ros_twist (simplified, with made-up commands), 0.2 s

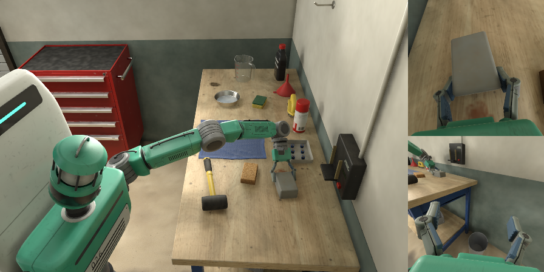R 434 -237 96, 71 69 -12, 68 -72 -12, 116. L 632 536 27, 24 -68 -70, -94 -33 0, 75. Base. Camera 630 -529 1057, -25 76 -61, 96 28 -4

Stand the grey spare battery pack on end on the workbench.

right_twist: {linear: {x: 0.001, y: 0.002, z: 0.000}, angular: {x: 0.00, y: 0.00, z: 0.00}}
right_gripper: {position: 0.116}
left_twist: {linear: {x: 0.002, y: 0.002, z: 0.097}, angular: {x: 0.67, y: 0.27, z: 0.05}}
left_gripper: {position: 0.065}
cmd_vel: {linear: {x: 0.000, y: 0.000}, angular: {z: 0.00}}
